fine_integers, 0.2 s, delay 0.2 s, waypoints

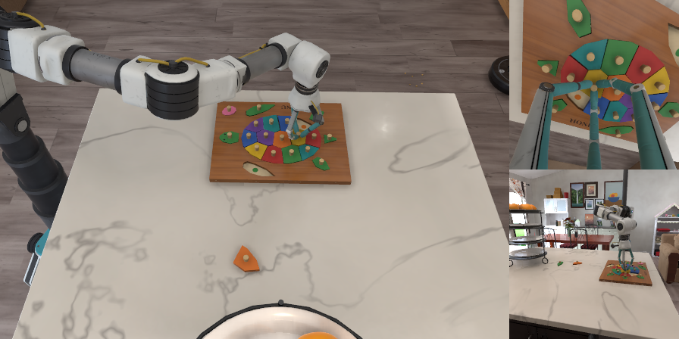R 341 -773 39, 7 5 -100, -23 97 3, 8, tips 0 -10 198, 8 5 199, -9 5 198. Base. Camera -501 -992 1013, 55 24 -80, 39 -92 0
34079,-77321,3942,-3509,30407,626,783,0,-1025,19820,837,522,19868,-940,537,19824,0,0,0

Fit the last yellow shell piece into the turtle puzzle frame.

34318,-77206,3212,-3590,31167,142,1440,0,764,19127,-1464,-957,18672,1363,-765,18728,-3,-9,-1
